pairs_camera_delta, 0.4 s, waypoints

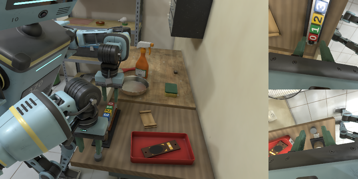R -139 186 551, -5 84 54, -99 -11 8, 44. L -105 40 775, -4 84 54, -99 -11 9, 38. Base. Camera 563, 4 -84 -55

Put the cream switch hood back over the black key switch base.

R: position x=+0 y=+0 z=+0 | L: position x=-14 y=-51 z=+46 rotation rx=+0.4 ry=-0.2 rz=+0.2 grip=+36 | base forward=+0 left=+0 turn_left=+0.0
